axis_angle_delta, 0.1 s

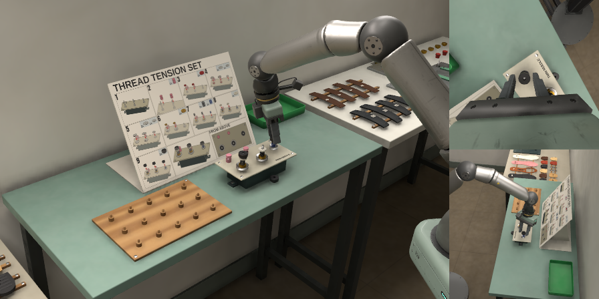R 395 -461 945, -24 -2 -97, -9 100 0, 37. Base. Camera 745 866 1685, -13 -85 -50, -99 13 4

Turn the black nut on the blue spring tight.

position: 0.0 0.0 -0.1; rotation: 0.10 -1.00 0.00 10.5
base: 0.0 0.0 0.0
